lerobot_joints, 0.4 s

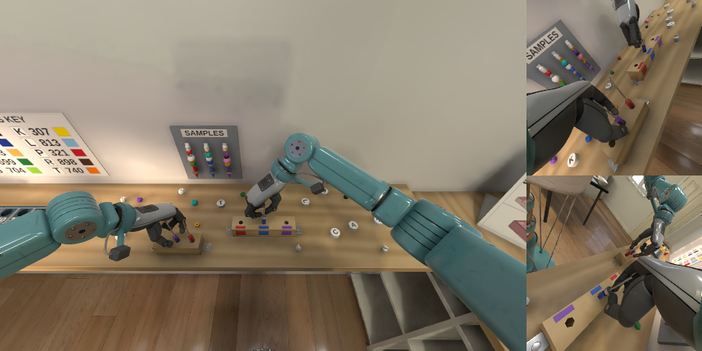R joints 61 13 -59 74 84 -81 -61, 461 3 67, 0 0 -100, -34 94 0, 0, tips 16 35 106, 19 56 108, 7 45 63. L joints 29 67 -43 125 57 -51 23, 401 229 60, -7 -12 -99, -86 50 0, 15, tips 15 -26 125, 15 -68 126, 7 -44 74. Torso joints 350. Base. Head 0 45. Camera 136 0 549, 71 0 -71, 0 -100 0
{"right_j1.pos": 61.4, "right_j2.pos": 12.9, "right_j3.pos": -58.8, "right_j4.pos": 74.3, "right_j5.pos": 83.9, "right_j6.pos": -80.9, "right_j7.pos": -61.1, "right_grip.pos": 0, "right_thumb_x.pos": 16.3, "right_thumb_y.pos": 35.5, "right_thumb_z.pos": 105.9, "right_index_x.pos": 18.7, "right_index_y.pos": 55.8, "right_index_z.pos": 107.8, "right_middle_x.pos": 6.7, "right_middle_y.pos": 45.3, "right_middle_z.pos": 62.8, "left_j1.pos": 29.3, "left_j2.pos": 66.5, "left_j3.pos": -43.4, "left_j4.pos": 124.7, "left_j5.pos": 56.7, "left_j6.pos": -51.4, "left_j7.pos": 23.0, "left_grip.pos": 15, "left_thumb_x.pos": 15.4, "left_thumb_y.pos": -26.2, "left_thumb_z.pos": 124.6, "left_index_x.pos": 15.1, "left_index_y.pos": -67.8, "left_index_z.pos": 125.6, "left_middle_x.pos": 6.7, "left_middle_y.pos": -43.6, "left_middle_z.pos": 73.5, "t1.pos": 350.1, "forward.pos": 0.0, "left.pos": 0.0, "turn_left.pos": 0.0, "pan.pos": 0.0, "tilt.pos": 45.0}

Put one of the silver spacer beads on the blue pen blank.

{"right_j1.pos": 60.8, "right_j2.pos": 13.3, "right_j3.pos": -59.0, "right_j4.pos": 74.8, "right_j5.pos": 83.6, "right_j6.pos": -80.5, "right_j7.pos": -61.2, "right_grip.pos": 0, "right_thumb_x.pos": 18.6, "right_thumb_y.pos": 40.6, "right_thumb_z.pos": 103.2, "right_index_x.pos": 19.4, "right_index_y.pos": 51.5, "right_index_z.pos": 105.2, "right_middle_x.pos": 6.7, "right_middle_y.pos": 44.5, "right_middle_z.pos": 62.8, "left_j1.pos": 29.3, "left_j2.pos": 66.6, "left_j3.pos": -43.4, "left_j4.pos": 124.9, "left_j5.pos": 56.6, "left_j6.pos": -51.4, "left_j7.pos": 23.2, "left_grip.pos": 15, "left_thumb_x.pos": 15.4, "left_thumb_y.pos": -26.4, "left_thumb_z.pos": 124.7, "left_index_x.pos": 14.9, "left_index_y.pos": -67.4, "left_index_z.pos": 125.6, "left_middle_x.pos": 6.7, "left_middle_y.pos": -43.7, "left_middle_z.pos": 73.7, "t1.pos": 350.1, "forward.pos": 0.2, "left.pos": -0.1, "turn_left.pos": 0.0, "pan.pos": 0.0, "tilt.pos": 45.0}
